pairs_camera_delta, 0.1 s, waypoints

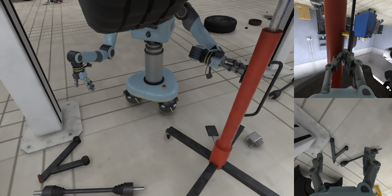R -410 -59 1165, 2 77 64, 92 24 -32, 104. L 430 -123 795, 78 45 -44, 63 -49 60, 0. Camera 1206, -2 -77 -64

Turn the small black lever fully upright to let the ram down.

R: position x=+0 y=-1 z=+0 rotation rx=-0.2 ry=+0.0 rz=+0.1 | L: position x=+5 y=-2 z=+0 rotation rx=+0.1 ry=-0.5 rz=-0.2
